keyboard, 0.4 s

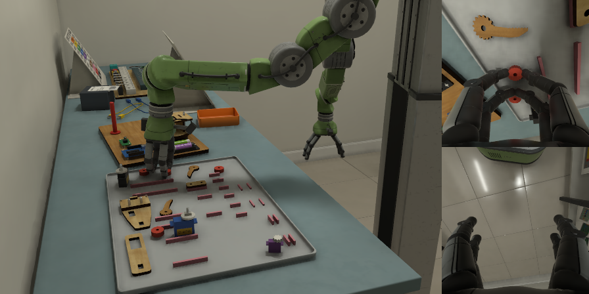R 399 713 1733, 0 100 0, -100 0 -7, 126, tips 18 -74 147, 18 74 147, -18 74 147, -18 -74 147. L -176 473 1081, -10 99 1, -14 0 -99, 18, tips 19 17 146, 18 -18 146, -18 -6 142, -18 6 142. Base. Camera 1314, -1 36 93, 100 3 0

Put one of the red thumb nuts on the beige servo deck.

L> r3 s1 x15 thumb 0 2 1 index 0 -1 0 middle 0 0 1 ring 0 0 1
